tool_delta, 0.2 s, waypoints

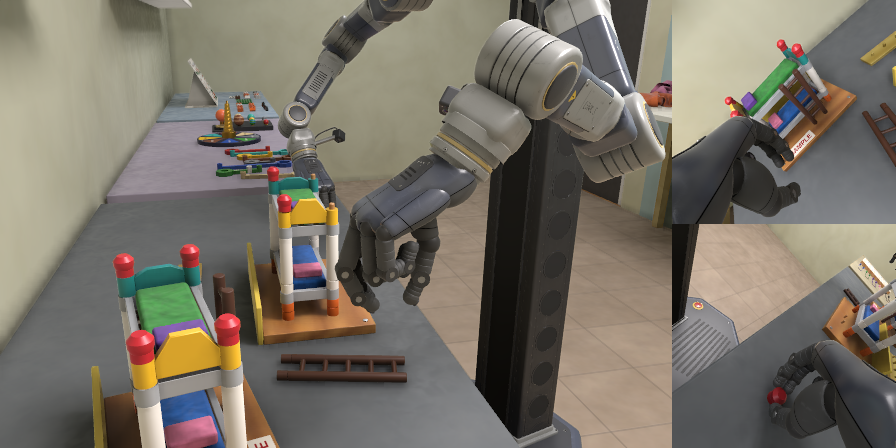R -36 404 1246, 0 100 0, 43 0 -90, 17, tips 15 31 124, 24 63 125, 6 63 125, -10 40 65, -22 39 59. L 50 241 513, 0 100 0, 99 0 17, 25, tips 15 -27 124, 23 -67 126, 7 -67 125, -10 -40 66, -21 -39 59. Base. Camera 426, 0 32 95, 100 1 0

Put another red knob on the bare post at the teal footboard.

R500500486500501500483t500506499i500497500m500496499r500500496l501500496 L499500501500500501501t500501500i501499500r500500500l500500500 B500500500
